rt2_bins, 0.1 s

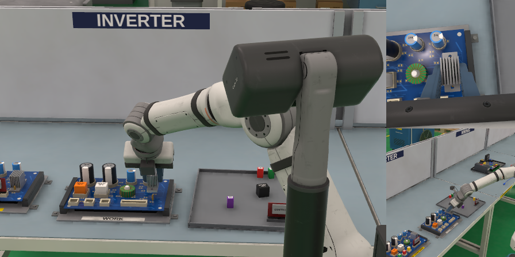R 593 382 881, 53 -5 -85, -8 -100 1, 25. Camera -789 309 1578, 92 -2 -38, -2 -100 0

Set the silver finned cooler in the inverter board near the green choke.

0 128 128 128 128 128 128 255
